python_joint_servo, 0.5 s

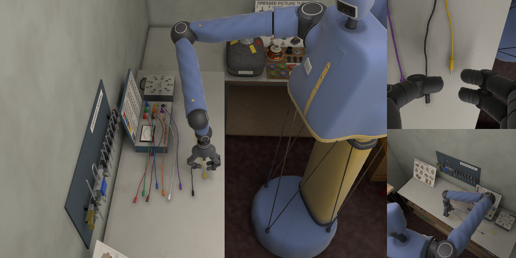R joints 81 22 -107 109 -72 -14 8, 614 -1 888, -1 2 -100, -98 21 1, 22, tips 0 -23 159, 15 22 160, -15 22 160. Torso joints 865. Base. Camera 897 1048 2503, -14 -62 -77, -97 24 -2
arm.servo_j([1.418, 0.385, -1.876, 1.895, -1.253, -0.245, 0.136])
arm.gripper.move(0.022)
arm.move_thumb(0.000, -0.023, 0.159)
arm.move_index(0.015, 0.022, 0.160)
arm.move_middle(-0.015, 0.022, 0.160)
torso.move(0.865)
base.move(0.000, 0.000, 0.000)

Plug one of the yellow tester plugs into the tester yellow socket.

arm.servo_j([1.435, 0.355, -1.919, 1.882, -1.227, -0.245, 0.141])
arm.move_middle(-0.015, 0.021, 0.160)
base.move(0.000, 0.000, 0.001)
